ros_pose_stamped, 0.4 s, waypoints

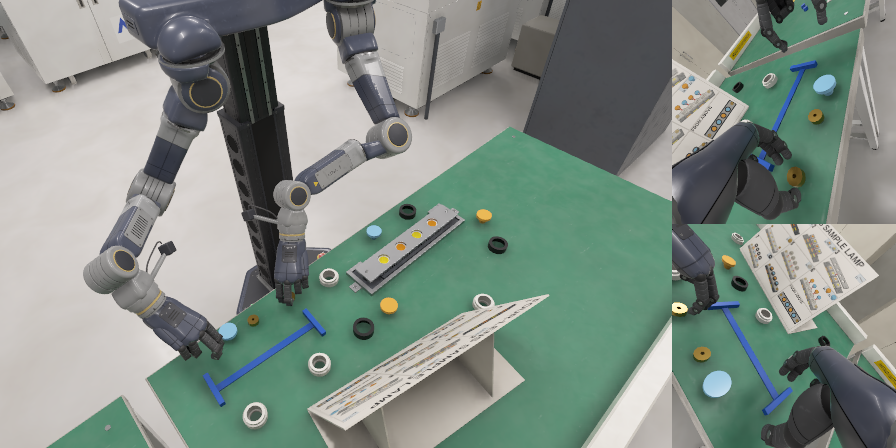R 359 -476 102, 0 0 -100, 91 42 0, 66, tips 16 6 125, 24 87 125, 6 87 125, -10 40 66, -21 39 60. L 335 -238 38, 0 0 -100, -71 71 0, 38, tips 15 -20 125, 24 -73 125, 6 -73 126, -10 -40 66, -21 -39 60. Base. Camera 891 -544 906, -53 45 -72, 66 75 -3
right_pose: {position: {x: 0.3587, y: -0.4755, z: 0.1022}, orientation: {x: 0.540, y: 0.842, z: 0.002, w: 0.001}}
right_gripper: {position: 0.0660}
right_thumb: {thumb_x: 0.0155, thumb_y: 0.0061, thumb_z: 0.1245}
right_index: {index_x: 0.0238, index_y: 0.0871, index_z: 0.1254}
right_middle: {middle_x: 0.0064, middle_y: 0.0870, middle_z: 0.1255}
right_ring: {ring_x: -0.0099, ring_y: 0.0404, ring_z: 0.0662}
right_little: {little_x: -0.0212, little_y: 0.0389, little_z: 0.0596}
left_pose: {position: {x: 0.3353, y: -0.2379, z: 0.0382}, orientation: {x: -0.383, y: 0.924, z: -0.001, w: 0.000}}
left_gripper: {position: 0.0378}
left_thumb: {thumb_x: 0.0145, thumb_y: -0.0205, thumb_z: 0.1246}
left_index: {index_x: 0.0236, index_y: -0.0732, index_z: 0.1253}
left_middle: {middle_x: 0.0064, middle_y: -0.0734, middle_z: 0.1255}
left_ring: {ring_x: -0.0102, ring_y: -0.0403, ring_z: 0.0663}
left_little: {little_x: -0.0213, little_y: -0.0392, little_z: 0.0597}
base: {forward: 0.0000, left: 0.0000, turn_left: 0.000}

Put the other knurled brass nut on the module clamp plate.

right_pose: {position: {x: 0.3587, y: -0.4756, z: 0.1022}, orientation: {x: 0.540, y: 0.842, z: 0.000, w: 0.004}}
right_gripper: {position: 0.0665}
right_thumb: {thumb_x: 0.0156, thumb_y: 0.0056, thumb_z: 0.1245}
right_index: {index_x: 0.0239, index_y: 0.0863, index_z: 0.1254}
right_middle: {middle_x: 0.0064, middle_y: 0.0859, middle_z: 0.1255}
right_ring: {ring_x: -0.0099, ring_y: 0.0405, ring_z: 0.0661}
right_little: {little_x: -0.0209, little_y: 0.0389, little_z: 0.0597}
left_pose: {position: {x: 0.3358, y: -0.2373, z: 0.0164}, orientation: {x: -0.383, y: 0.924, z: -0.001, w: 0.000}}
left_gripper: {position: 0.0322}
left_thumb: {thumb_x: 0.0146, thumb_y: -0.0229, thumb_z: 0.1246}
left_index: {index_x: 0.0236, index_y: -0.0702, index_z: 0.1253}
left_middle: {middle_x: 0.0064, middle_y: -0.0699, middle_z: 0.1256}
left_ring: {ring_x: -0.0103, ring_y: -0.0403, ring_z: 0.0659}
left_little: {little_x: -0.0215, little_y: -0.0393, little_z: 0.0593}
base: {forward: 0.0001, left: 0.0000, turn_left: 0.000}
